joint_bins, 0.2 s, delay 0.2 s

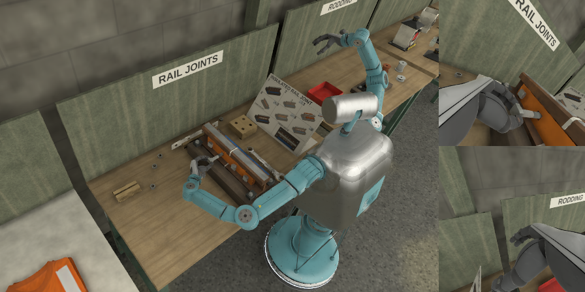R joints 127 62 -60 96 79 -93 87, 549 -332 482, 45 54 -71, 77 -64 0, 83, tips 15 -2 124, 24 96 125, 6 96 125. L joints 18 64 -2 73 144 -67 -8, 502 414 114, 0 -97 -24, -100 0 0, 21, tips 15 -30 124, 23 -65 125, 6 -66 125. Torso joints 213. Base. Camera -235 1094 1329, 48 -48 -74, -64 -76 8

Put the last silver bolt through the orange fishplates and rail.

128 128 128 128 128 128 128 220 128 128 128 128 128 128 128 128 128 126 125 133 133 123 130 132 15 128 128 128 128 128 128 128 128 128 128 128 128 128
